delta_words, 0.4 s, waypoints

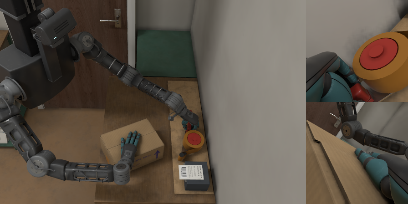R -58 1331 806, 9 89 44, 18 -45 87, 30, tips 56 104 74, 26 144 97, 4 153 102, -18 144 97. L 260 1353 982, 1 100 8, -98 -1 22, 16, tips 17 -31 124, 21 -62 126, 4 -61 125, -12 -60 122. Base. Camera 1398, 3 76 65, 100 -5 0

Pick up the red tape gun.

R left 1 down 5 tipnear 1 close 1t500499500i500499501m500496503r501499503 L left 1 up 58 near 3 tipaway 17 cw 12 tipright 6 close 15t500467486i499521491m500509496r501507497 B500500500
